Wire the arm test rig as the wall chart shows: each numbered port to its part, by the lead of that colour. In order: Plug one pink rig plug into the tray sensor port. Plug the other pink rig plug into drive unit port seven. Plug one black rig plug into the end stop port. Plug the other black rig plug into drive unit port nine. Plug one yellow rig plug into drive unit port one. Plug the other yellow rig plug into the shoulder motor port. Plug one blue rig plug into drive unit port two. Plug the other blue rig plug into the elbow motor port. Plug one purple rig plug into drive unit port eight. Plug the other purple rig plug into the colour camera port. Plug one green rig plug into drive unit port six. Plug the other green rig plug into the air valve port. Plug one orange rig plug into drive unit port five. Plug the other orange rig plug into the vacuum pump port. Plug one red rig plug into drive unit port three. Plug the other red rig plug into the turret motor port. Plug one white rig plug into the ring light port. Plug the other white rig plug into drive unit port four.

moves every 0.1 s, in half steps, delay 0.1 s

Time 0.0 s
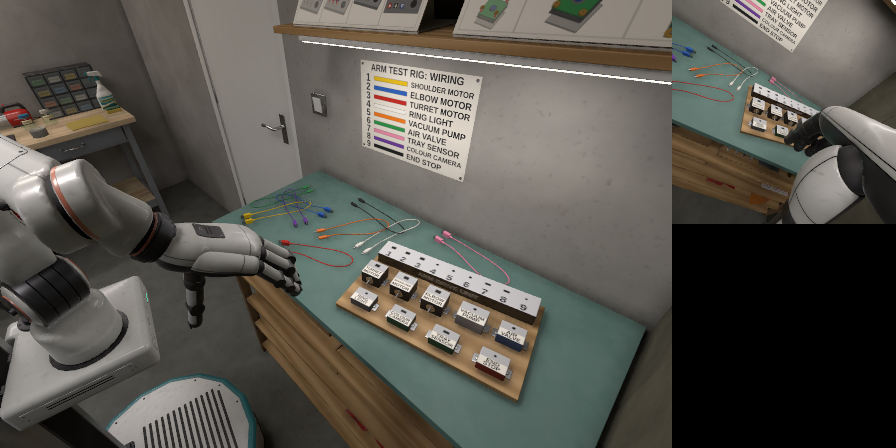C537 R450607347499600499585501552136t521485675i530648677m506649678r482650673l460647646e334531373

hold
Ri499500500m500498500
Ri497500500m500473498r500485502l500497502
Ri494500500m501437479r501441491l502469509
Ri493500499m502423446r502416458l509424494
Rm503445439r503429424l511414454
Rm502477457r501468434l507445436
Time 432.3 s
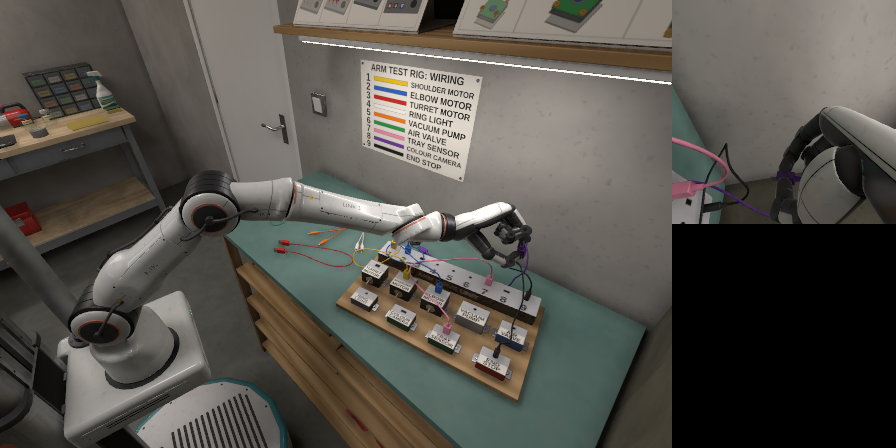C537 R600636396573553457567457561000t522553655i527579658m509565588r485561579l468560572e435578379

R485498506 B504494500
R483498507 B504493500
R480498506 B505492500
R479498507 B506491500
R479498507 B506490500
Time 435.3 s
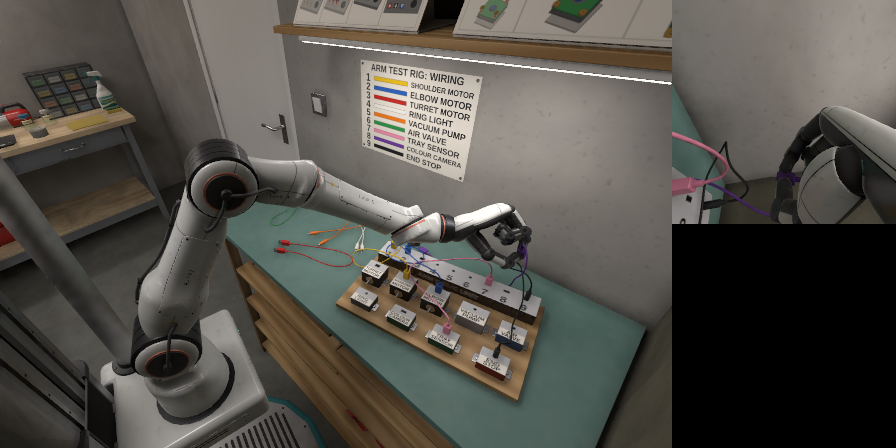C537 R599635395574553458566457561000t522552655i527579658m509564588r486562578l468560572e450557364

R483498507 B505493500
R484498504 B504493499
R486498503 B504494500
R488498504501502502500 B503495500
R491500505 B502496500
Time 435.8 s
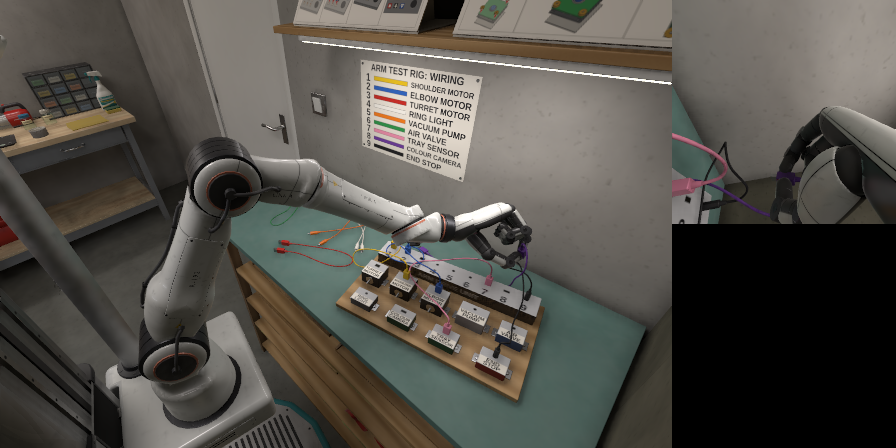C537 R599635395573553457566457561000t522552655i527579658m509564588r486561579l468560572e452556362

R492496502 B502497500
R493498499
hold
R497498499
hold
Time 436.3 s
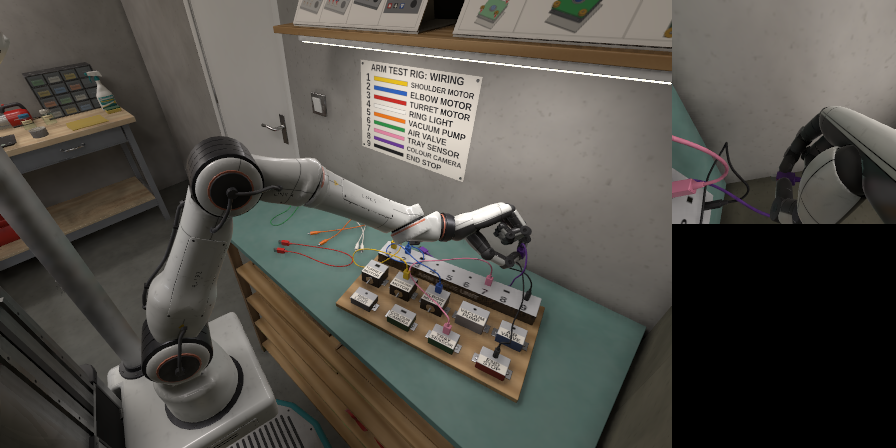C537 R599635395573553457567457560000t522552655i527579658m509564588r486561579l468560572e452555362

hold
R512494496508504503500
R529488494518508504500
R544482493526514507500t503513494i501488493
R552480491531516508500t504515493i502486492
R561476491539518509500t504517492i502484491
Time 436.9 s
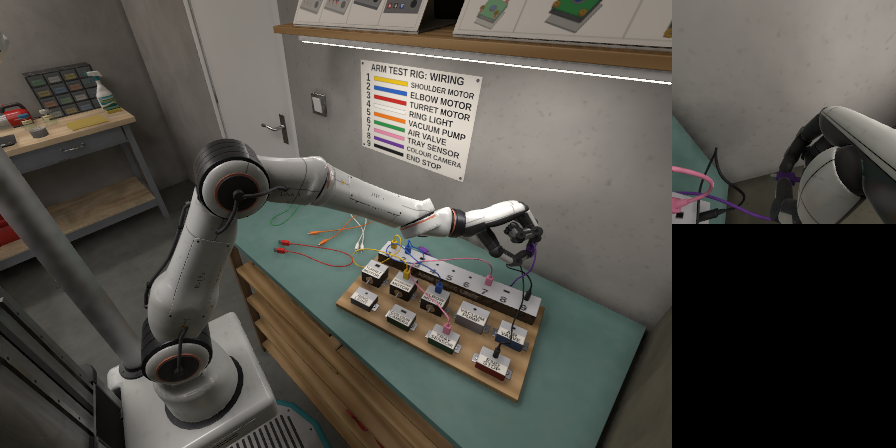C537 R605634395568561459572453551000t522552655i526579658m509564588r486561579l468560572e455557362

R568474487541520510500t505519490i504481489
R569488485546522510500t505522488i504479487
R568512483550524510500t506523488i505478486
R567536477554528513500
R561554475554528513500
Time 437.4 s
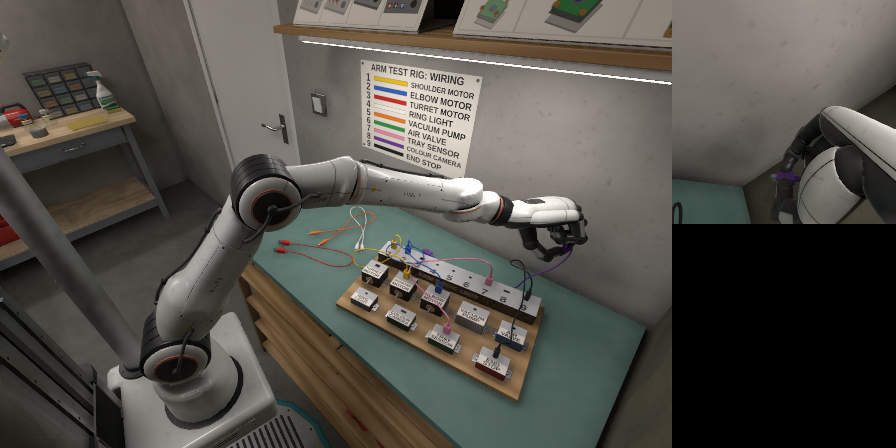C537 R623633392553582476585449513000t522553655i527579658m509564588r486561579l468560572e468566363

R559564474555528510500
R556570473555528510500
R546574476556528512500
R528576481553526511500
R513574486548524509500
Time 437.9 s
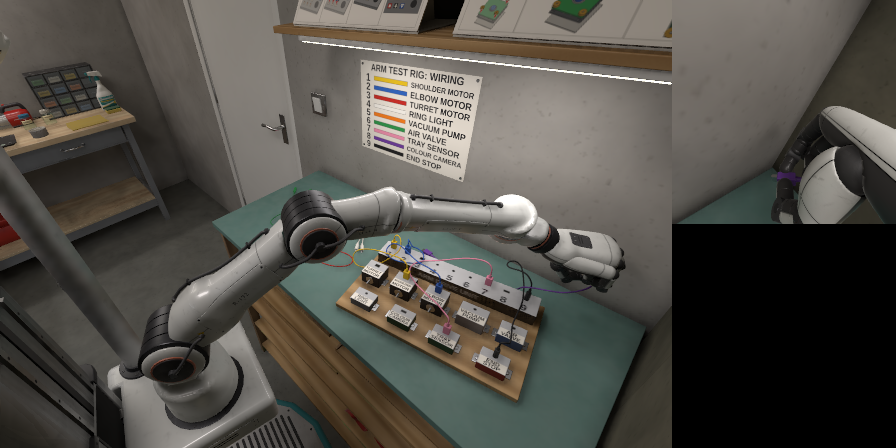C537 R638652387538592510588467466000t521553655i526579658m509564588r486561579l468560572e484583362

R503570489541522510500
R501562493533518508500
R499556494528514506500
R496546497518510504500
R496534497511506503500
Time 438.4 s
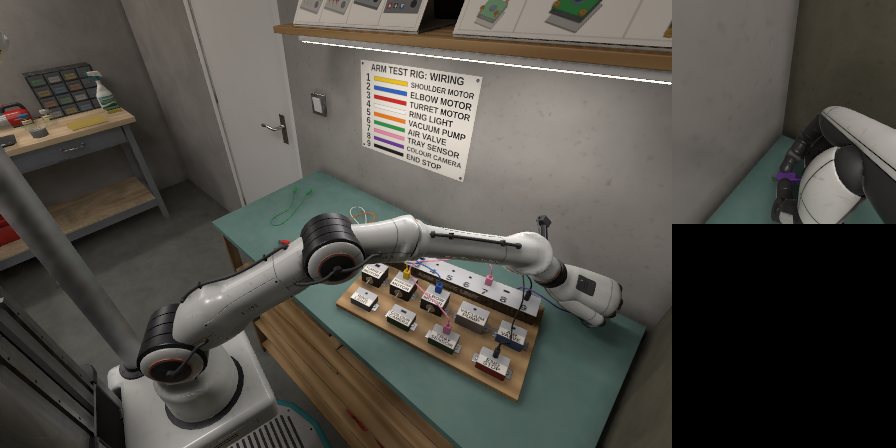C537 R640670387534586537581492442000t521553655i526579658m509564588r486561579l468560572e490592359

R497518499505502502500t506520489i504480487
R499504498t505516492i503484490m500500499r499501499
Rt504512494i502488493l500500499
R497498499t504511495i502489494
Rl501500500
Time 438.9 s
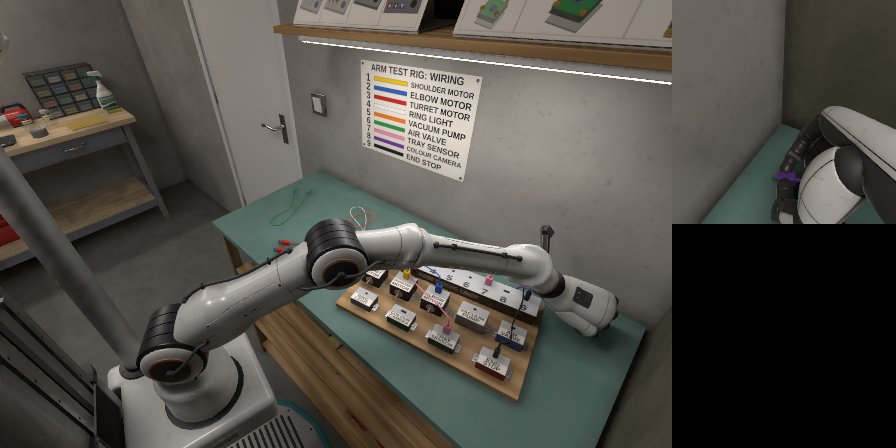C537 R640675386534585540580497440000t521552655i526579658m510564588r485562578l468560571e492594358

Rm500500501r500500501
R497500499
R497506499
R497508499
R498508501
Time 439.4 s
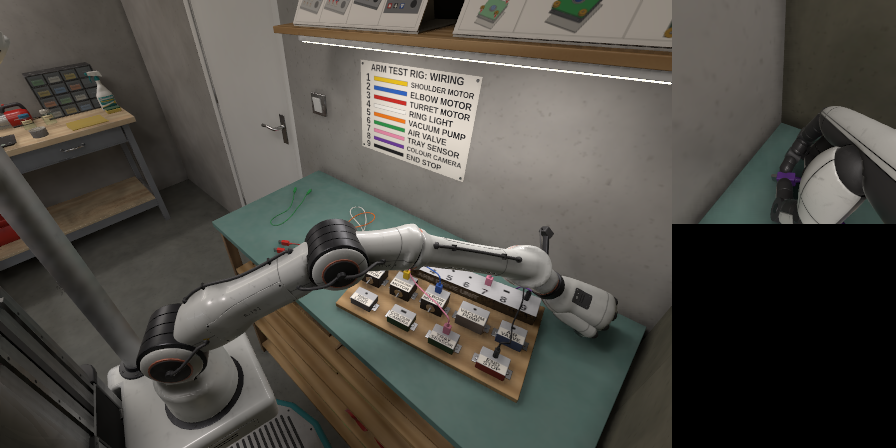C537 R640677386534585540580497440000t522552655i526579658m509564588r485562579l468560571e492594358

R498506501
R497506499
R497504499
R497504499
R498504501t503512495l501499501
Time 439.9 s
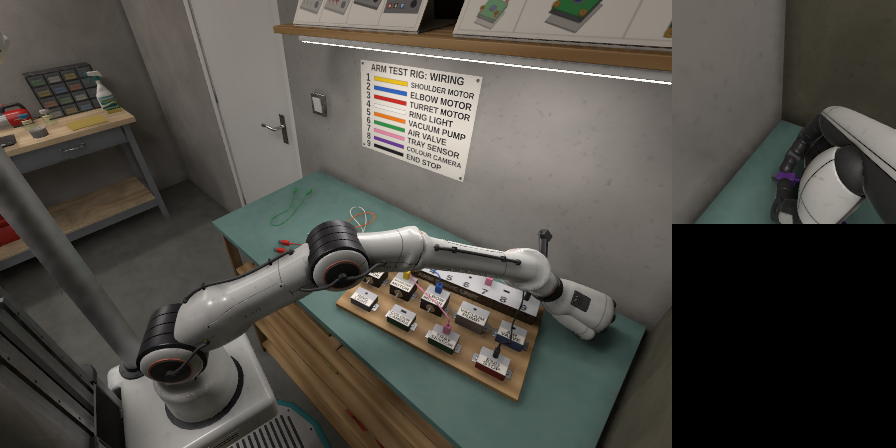C537 R640678386534585540580497440000t522552655i526579658m509564588r485562579l468560571e492595358

R498498501t504515493i503486492
Rt504516493i503485492
Ri503485491
hold
hold
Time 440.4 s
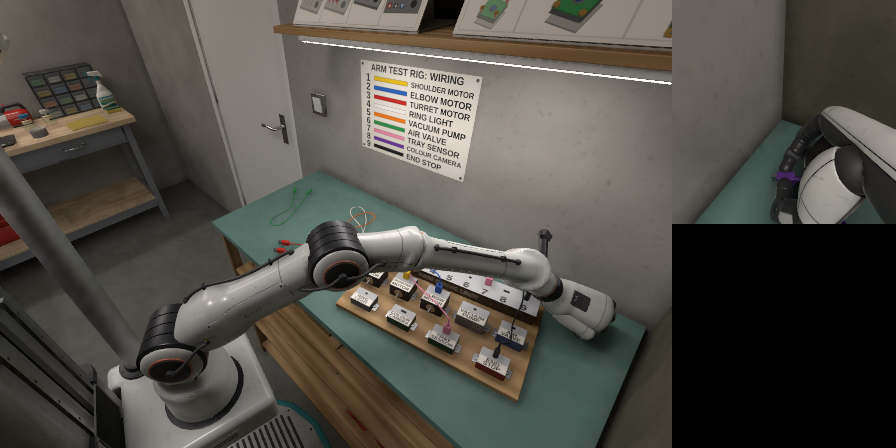C537 R640678386534585540580497440000t522553655i527579658m509564588r485562579l469559572e492595358

hold
Rt503513494i501487493
Rt501505498i500494498
Rt500499500i500501500l500500501
Rt500499500l500500501
Rt500498500i500502500l501500500
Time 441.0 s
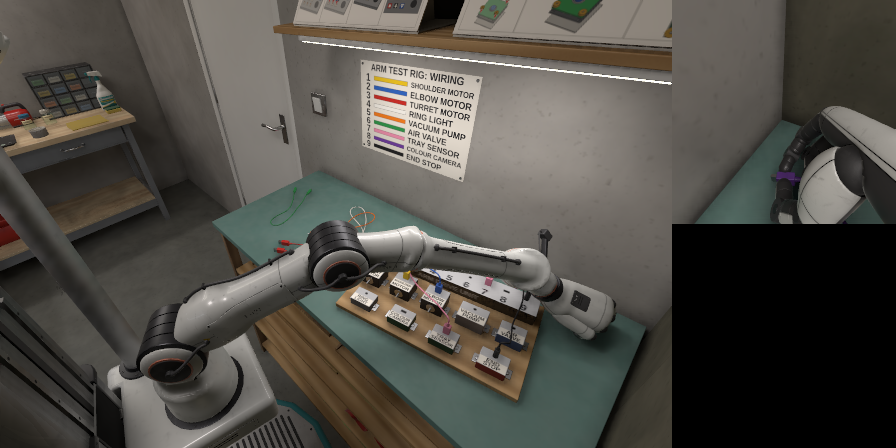C537 R640678386534585540580497440000t522551655i527580658m509564588r485562579l468559573e492595358

Rt500498500i500502500l501500500
Rt501496500i500505499m500500501r500500501
Rt502494500i499507498m500499507r500500504l500500504
Rt502496500i498504499m500497510r500497508l500499505
Rm499497511r501494507l502496506
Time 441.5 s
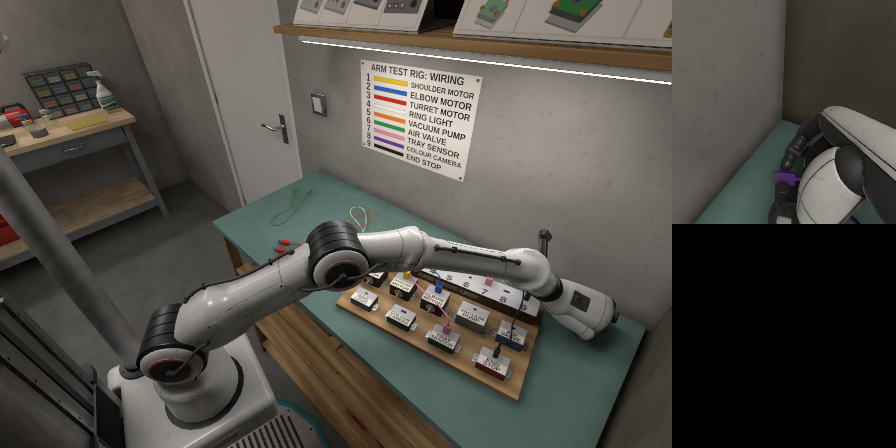C537 R640679387534585540580497440008t523546655i527587657m510563593r485561582l468559575e492595358

Rt501501500i499499500m499499509r500497507l502497507
Rm500500506r500499506l501500504
Rl500501504
Rt500501500m500500502r500500503l500500503
Rl500499502
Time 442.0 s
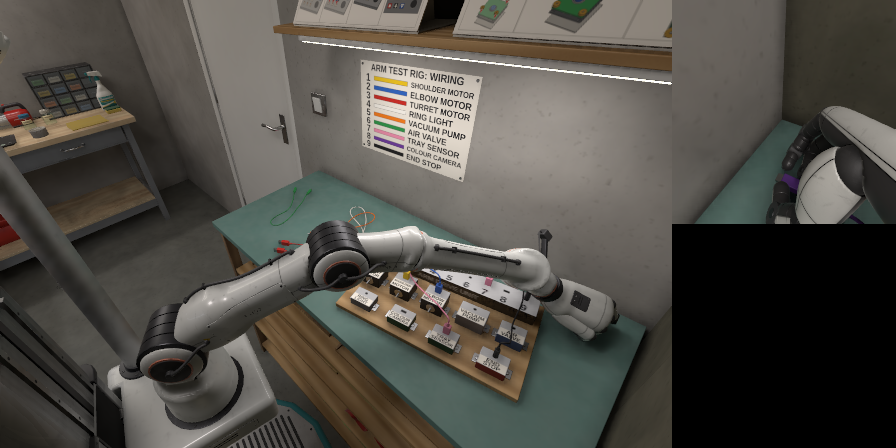C537 R640679387534585540580497440007t524546655i525587657m509561604r486557592l469556583e492595358

Rl501499501
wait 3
R496498497500502500500t500499500i499501500
R493498495500508500500
R490498494500512500500
R487498493500512500500
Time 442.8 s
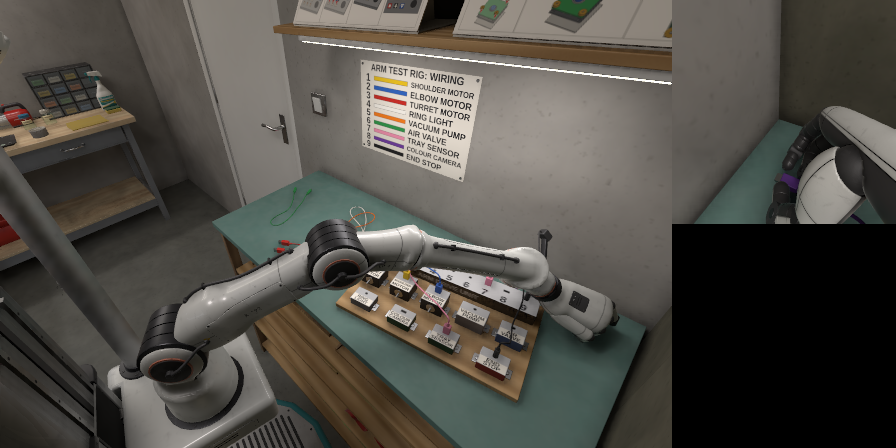C537 R639679386536585539577497437008t524546655i525588657m509561605r486557594l470555584e492595359

R487498493499512498500
R490496494499512498500
R491498496500510500500
R494500497500506500500
R495502498
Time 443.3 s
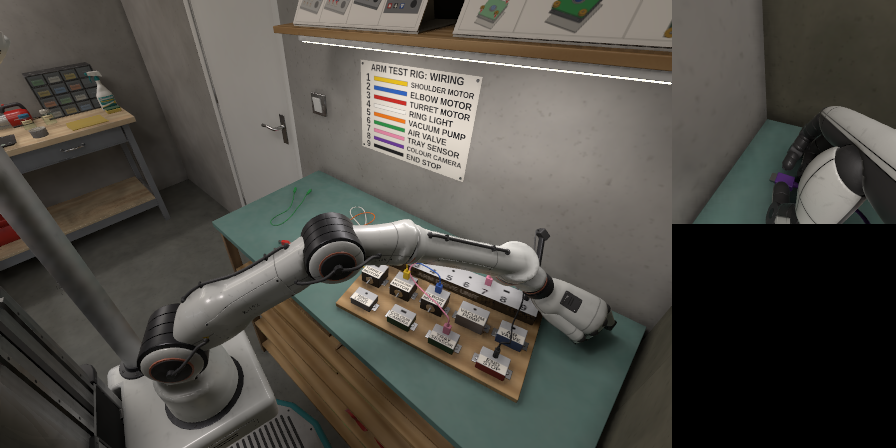C537 R637678384540584536570497429008t524546655i525588657m509561605r486557594l470555584e490592360

R496506500t500499500
R497508499
R497508499
R497506499499502498500
Rt498499500
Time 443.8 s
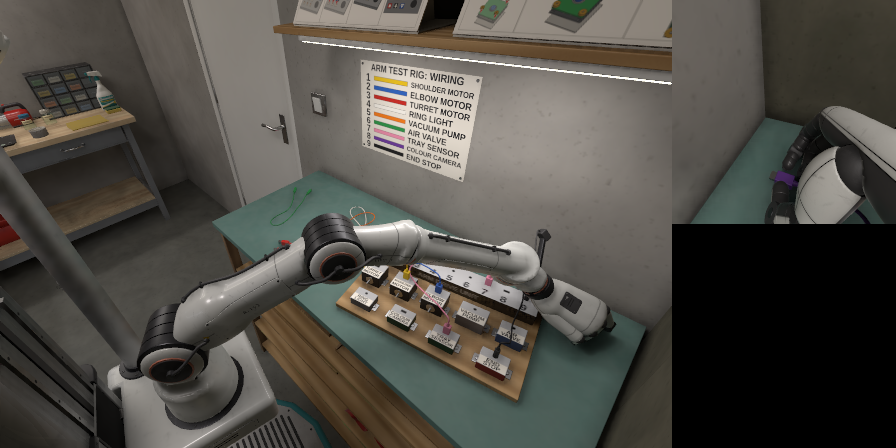C537 R637679383539585536570498429008t526546655i525588657m509561605r486557594l470555584e490592360

R498504501498500496500
hold
R496502500
R493498499498502496500t498498500
R490496498498506496500
R490498498
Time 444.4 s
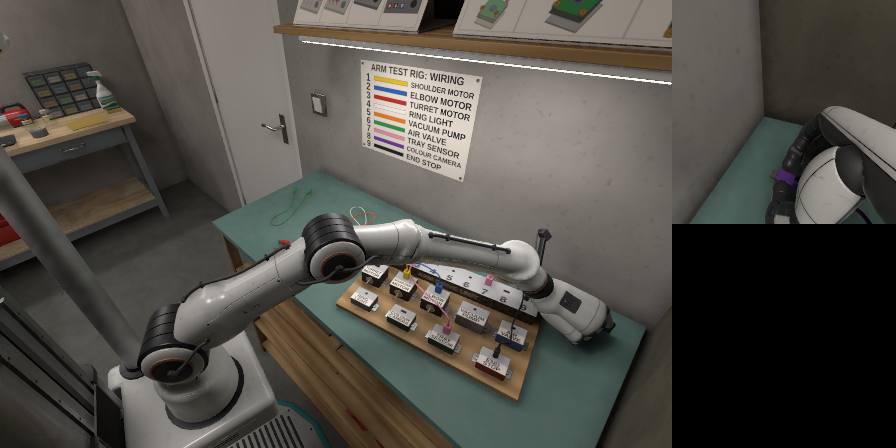C537 R637679383539585535569498427006t526547655i525588657m509561605r486557594l470555584e490592360

R491502500499504494500t497496500
R491502500t496495500
R496496500500500500500t496494500
R496496502498498496500t495493500
Rt496494500
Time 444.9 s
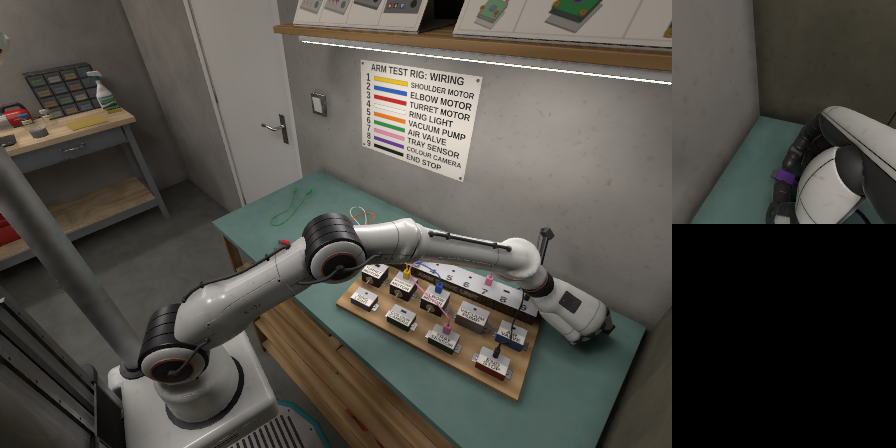C537 R636679383538586534567500425008t524545654i525588657m509561605r486557594l470555584e490593361

hold
hold
Rt497496501
hold
R492492502498498492500
R491478500
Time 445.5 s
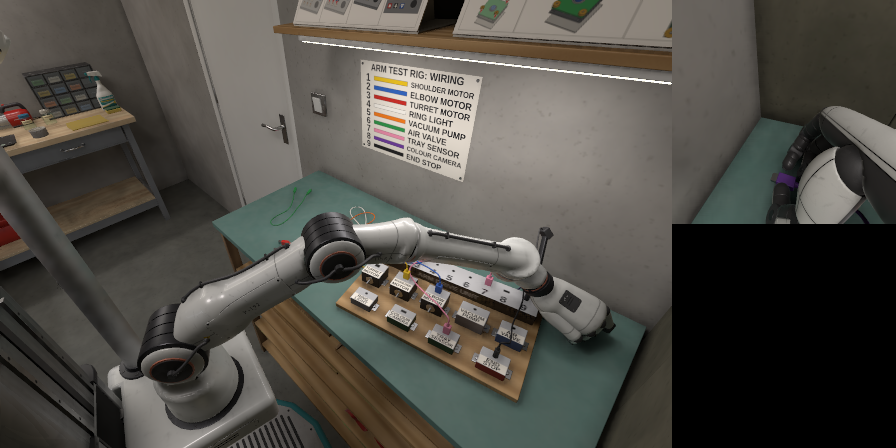C537 R636678383539585534567499426009t524544654i525588657m509561605r486557594l470555584e490592361

R487464493497498495500t498497501
R486456487498496496500
R487460484t502502500
R488472486500496500500t503504500
R491484491
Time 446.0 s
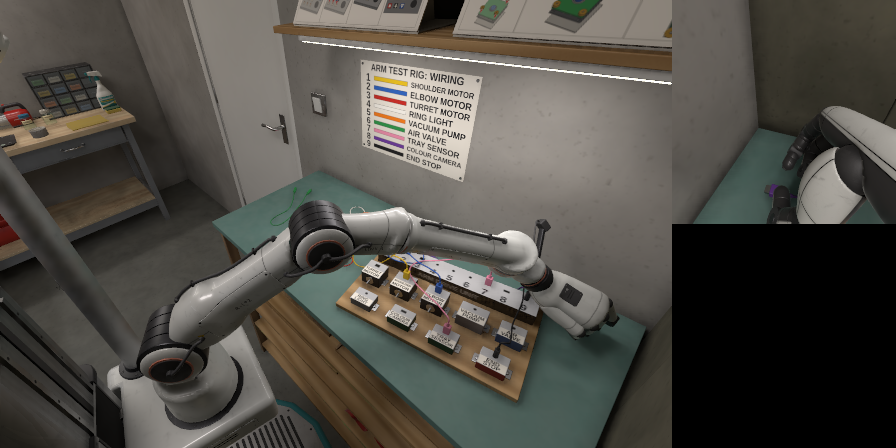C537 R633669380540585534569496428011t522542655i525588657m509561605r486557594l470555584e486585359

Rt501502500
hold
R498498501
hold
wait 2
R498502501
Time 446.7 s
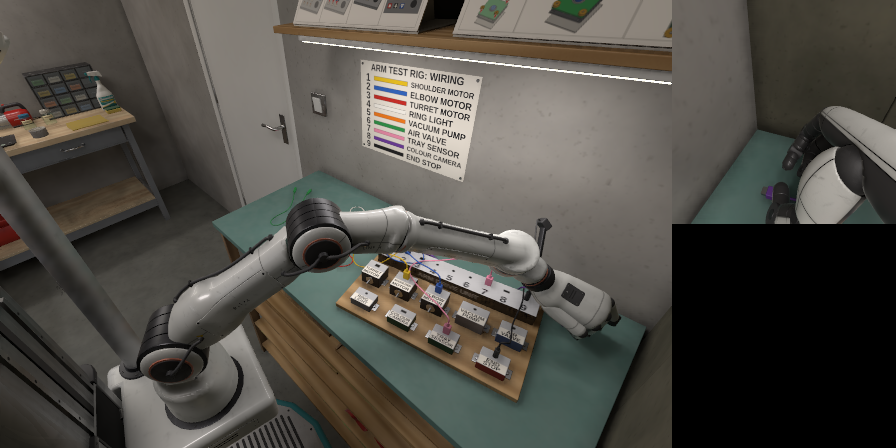C537 R633668380540585535570497428008t524545655i525588657m509561605r486557594l470555584e485583358

R499508503496502502500
R499510503497504504500
R497508504497504504500
R498506501496502502500
R499510503496502502500
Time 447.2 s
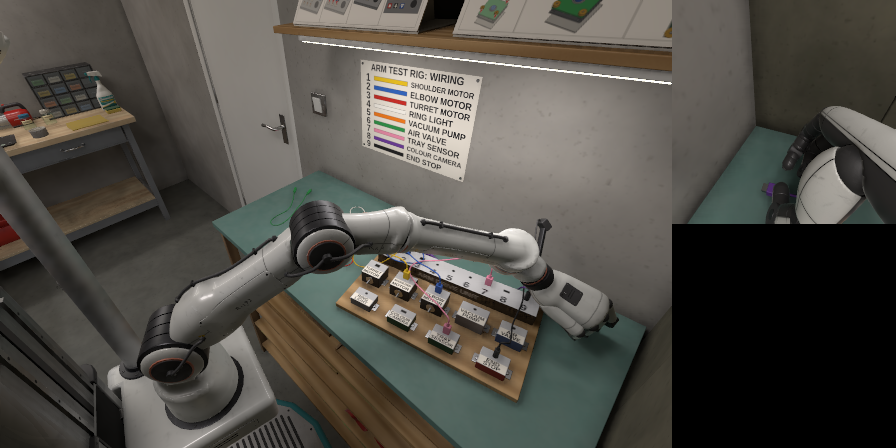C537 R633671380539587532568497427008t524545655i525588657m509561605r486557594l470555584e486585359

R499510503497502504500
R499508503496504505500
R499506503
R499508503497502504500
R499510503497502504500
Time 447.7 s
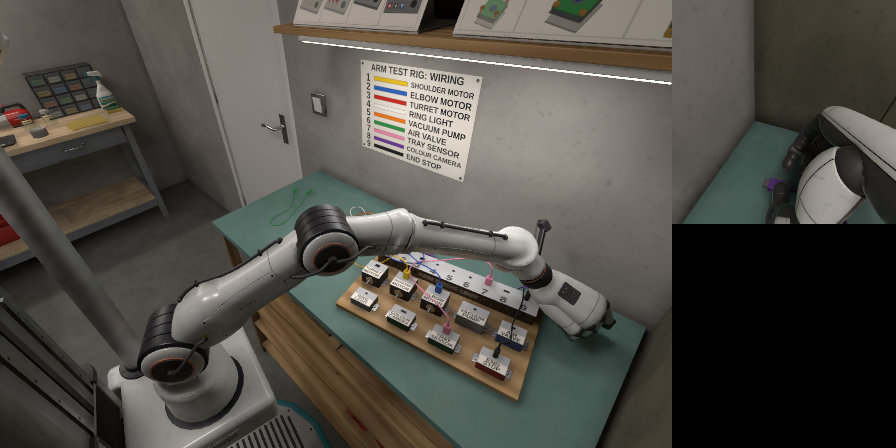C537 R633674381537589528566496425008t524545655i525588657m509561605r486557594l470555584e488588361

R499508503497502504500
R499508503496504505500
R499508503
R497508504496502502500
R498510501497504504500
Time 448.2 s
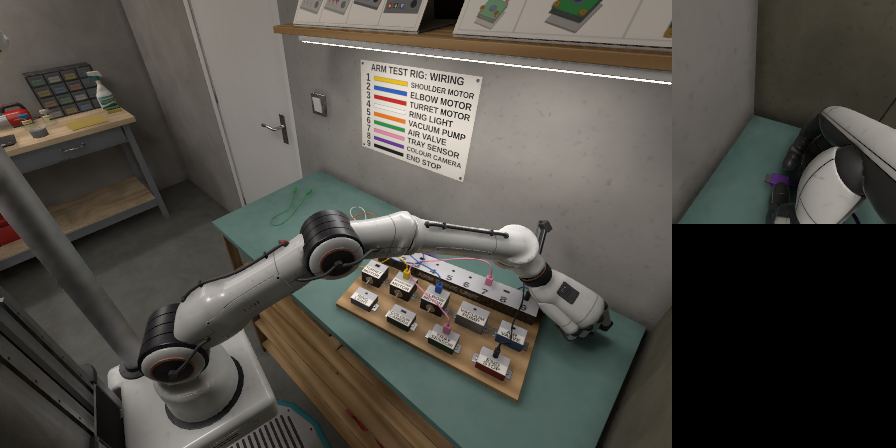C537 R633677381534591525565496424008t524545655i525588657m509561605r486557594l470555584e490592363

R499512503497502504500
R498510501
R497508499t500500499
R497508499499500498500
R497508499
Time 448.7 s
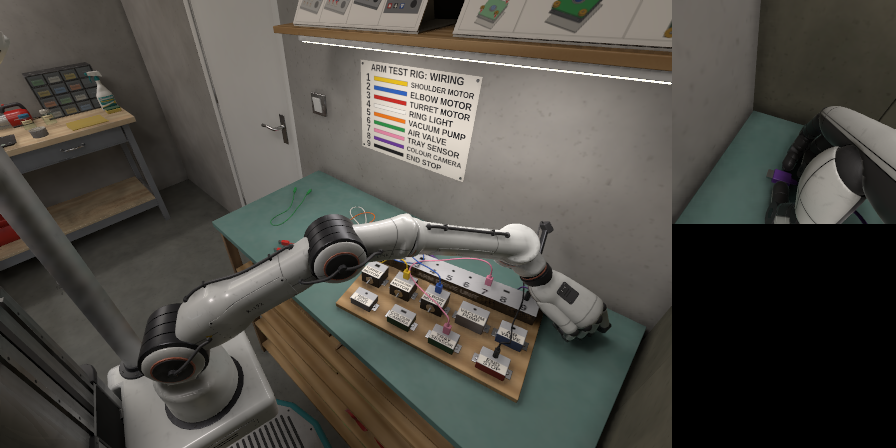C537 R633679381532592523564497423008t525546655i525588657m509561605r486557594l470555584e491596364

hold
Rt498499500
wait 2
R497502499t499503501i501496500
R497500499t499504501i501495500
Rt499504500i501495500
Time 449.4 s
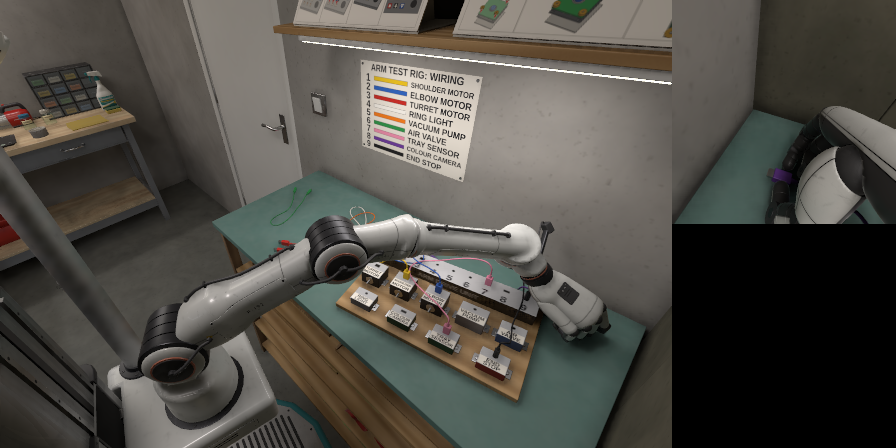C537 R633679382531592523563498423007t525546654i525587657m509561605r486557594l470555584e492596364

R499500498t499504500i500495500
Rt499502498i500496498
R499500498t501511495i502489494m500501497r500501497l500501497
R499494498t502519490i504481489m500500495r500500496l501500496
R497488499t502521490i504480489r500500496l501501496
